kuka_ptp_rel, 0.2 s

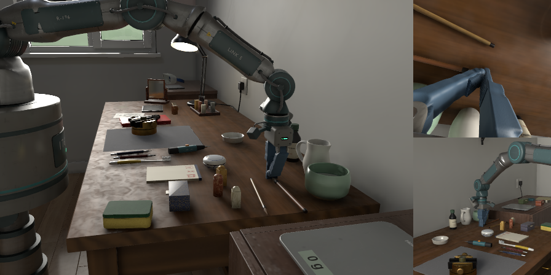R joints 17 75 50 2 55 -16, 737 -210 13, 1 3 -100, 4 100 3, 0. Torso joints 210. Camera 361 -1026 373, 22 94 -28, 97 -22 1

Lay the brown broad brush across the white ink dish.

PTP_REL {A1 1.57, A2 1.23, A3 -2.83, A4 -0.04, A5 1.65, A6 -1.50}
